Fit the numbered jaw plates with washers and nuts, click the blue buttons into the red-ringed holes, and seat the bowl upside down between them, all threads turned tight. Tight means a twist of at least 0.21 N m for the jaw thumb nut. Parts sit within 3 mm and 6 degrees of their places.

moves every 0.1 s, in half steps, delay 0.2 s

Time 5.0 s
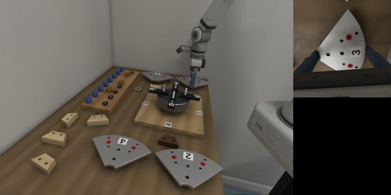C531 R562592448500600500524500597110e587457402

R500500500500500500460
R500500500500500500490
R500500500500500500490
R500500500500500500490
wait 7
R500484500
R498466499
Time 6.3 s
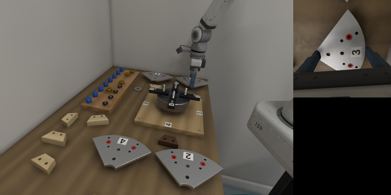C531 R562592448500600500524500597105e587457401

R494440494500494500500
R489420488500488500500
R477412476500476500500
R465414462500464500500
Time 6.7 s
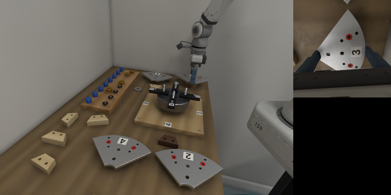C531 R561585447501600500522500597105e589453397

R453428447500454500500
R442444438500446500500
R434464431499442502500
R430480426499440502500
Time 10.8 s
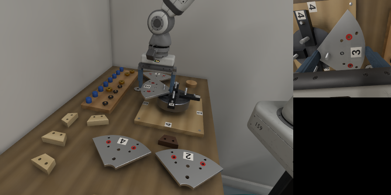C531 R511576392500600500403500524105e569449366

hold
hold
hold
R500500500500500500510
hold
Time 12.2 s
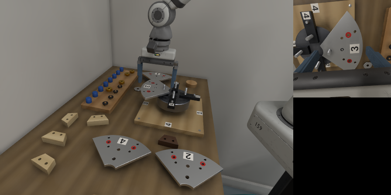C531 R511569391500600500403500523110e573446364

R462498417500438500500
R458502404500430500500
R458502401500428500500
R458506401500426500500
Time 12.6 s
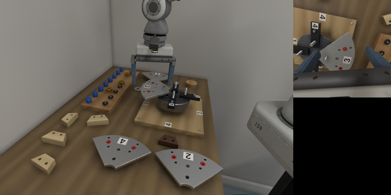C531 R505565378500600500400500490110e572445358

R457512403497426501500
R458522404497428501500
R461534408499432502500
R461544410499436502500
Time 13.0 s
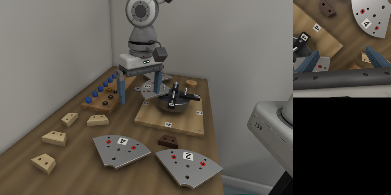C531 R496566356500600500421501439110e566448349

R463548419498440499500
R469550432498448499500
R481548455499466502500
R491538476499482502500
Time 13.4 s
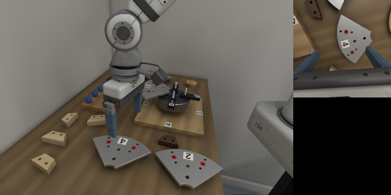C531 R488575337501600500460501408110e556455340

R498524492
R498512499
R502506501
R502502501
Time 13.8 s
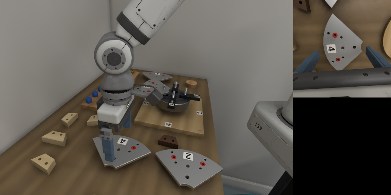C531 R485584330500600500477500403110e551460336

hold
hold
R498512499
R497526498
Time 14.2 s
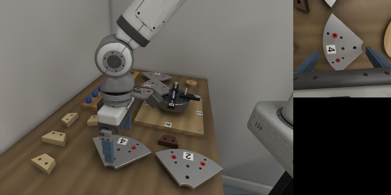C531 R485585330500600500477500403110e550460336

R496532500
R497528501
R500518500
R500510500
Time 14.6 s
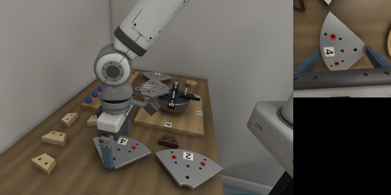C531 R484590330500600500476500403110e548463336

hold
R500502500500502500500
R500500500500502500460
R500500500500500500460
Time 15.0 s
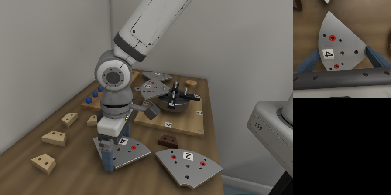C531 R484592330500600500476500403110e546465336

R500500500500500500460
R500500500500500500490
R500500500500500500490
R500500500500500500490
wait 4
R500482500
R502462501
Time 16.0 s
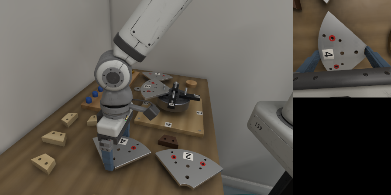C531 R484592330500600500476500403105e546465336

R507436507500512500500
R513418513500526500500
R521418520500542500500
R528428527500556500500
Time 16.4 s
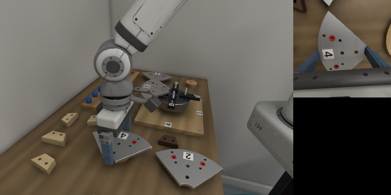C531 R485585330500600500472500404105e550461336

R532440532500564500500
R532448532501566498500
R530460531501566498500
R531474529501566498500
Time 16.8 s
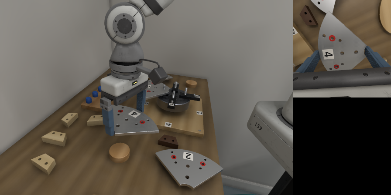C531 R490569336500600499437499422105e561451340

R530486528502566501500
R530494528502566501500
R530498528500566500500
R527498529500566500500
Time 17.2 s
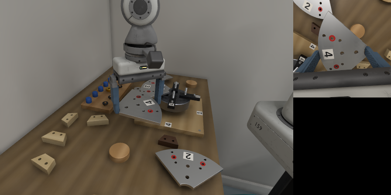C531 R497563343500600500407500463105e569446343

R527498529501564498500
R530498528501564498500
R530498528500566500500
R530498528500566500500
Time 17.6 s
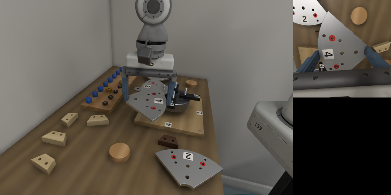C531 R503563349500600500401500512105e573443345

R530498528500566500500
R530498528501566498500
R530498528501566498500
R527498529500566500500
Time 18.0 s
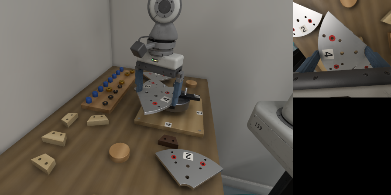C531 R510563355500600500419500558105e577441348

R528498527500566500500
R528496527500566500500
R530498528500564500500
R529498530501564498500
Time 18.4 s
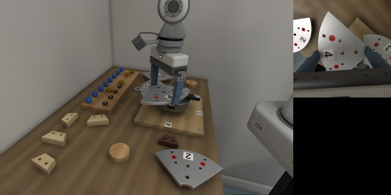C531 R516563361500600500458500591105e581440350

R526498526501560498500
R522500521500550500500
R515508514500536500500
R511516509500522500500
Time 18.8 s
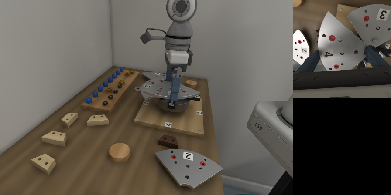C531 R522563368500600500505500600105e585439352

R504516505500510500500
R502510501
R500506500
hold
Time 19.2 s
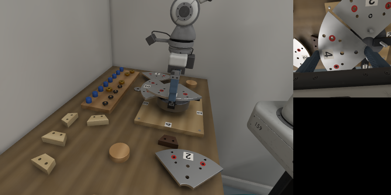C531 R524566370500600500524500597105e584439353

hold
hold
R501500498
R501504498
R501506498
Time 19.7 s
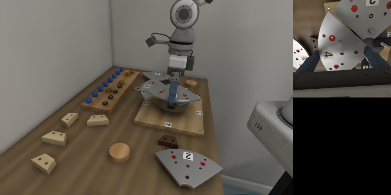C531 R524567370500600500524500597105e584439353

R500504500
R500506500
R500508500
R500510500
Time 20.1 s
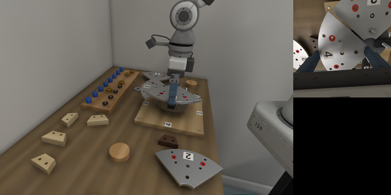C531 R524568370500600500523500597105e583440354

R500508500
R502508501
R503508499
R500510500
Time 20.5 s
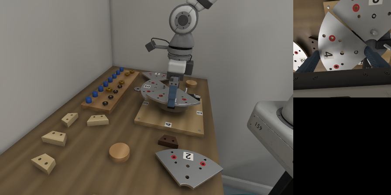C531 R524571370500600500523500597105e581440354

R500510500
R500510500
R500508500
R500508500
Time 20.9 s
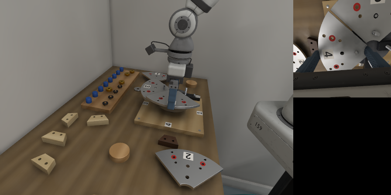C531 R524573370500600500523500597105e579441355

R500510500
R500508500
hold
R500498500
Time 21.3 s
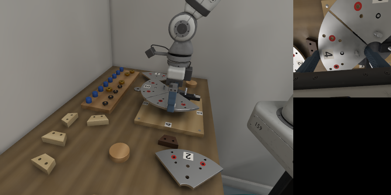C531 R524576370500600500523500597105e577442355

hold
hold
hold
hold
hold
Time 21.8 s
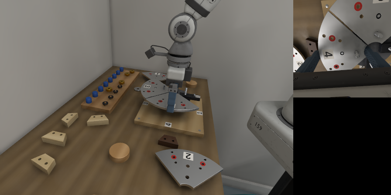C531 R524576370500600500523500597105e577442355

R500500500500500500510
hold
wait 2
R503490499
R503474499
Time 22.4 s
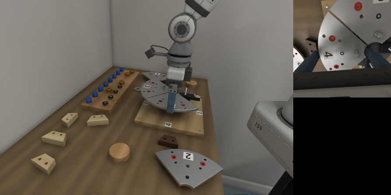C531 R524576370500600500523500597110e577442355

R501460498
R500452496
R501460479
R504476455
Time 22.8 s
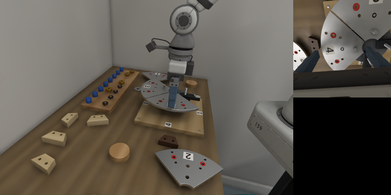C531 R524569369500600500524500597110e581440354

R507492431
R508500411
R510504400
R512512397500500500500
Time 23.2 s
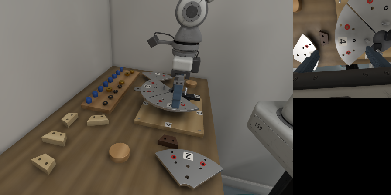C531 R526565358500600500524500597110e587438349

R511522399
R511536403
R509548409
R507554420
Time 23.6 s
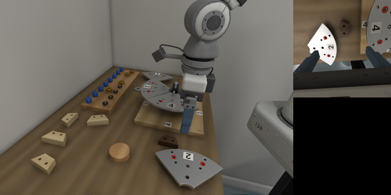C531 R528569336500600501524499597110e587438341

R507554439
R506548464
R502536485
R500522496
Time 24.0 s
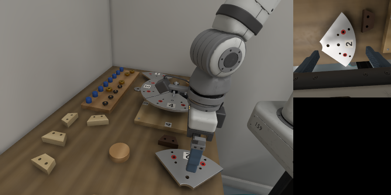C531 R530580320500600501523499597110e578442333

R500512500
hold
hold
R500500500
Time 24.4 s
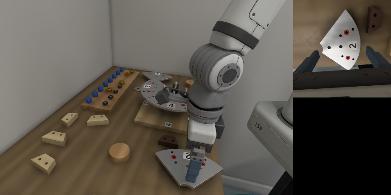C531 R530584319500600500523500597110e573444331

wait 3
R498512499
R496526495
R496532495500502500500
R498530499
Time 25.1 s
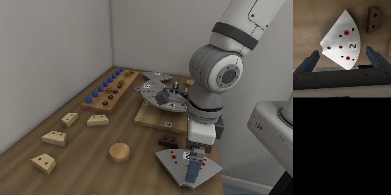C531 R530585319500600500524500597110e572445330

R500520500
R500510500
R500506500
hold
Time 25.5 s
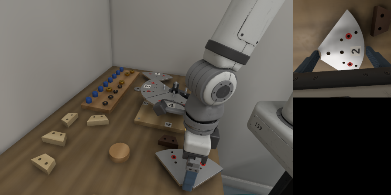C531 R529592318500600500524500597110e566449329

hold
R500500500500500500460
R500500500500500500460
R500500500500500500460
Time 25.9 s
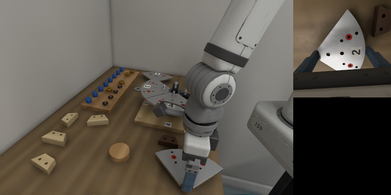C531 R529593318500600500524500597110e566449328

R500498500500500500460
R500498500500500500490
R500498500500500500490
R500498500500500500490
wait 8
R502478501
R502458501
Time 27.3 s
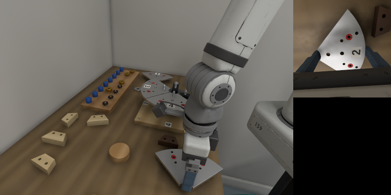C531 R529593318500600500524500597105e566449328

R503434511
R501414524
R503406544
R503412563
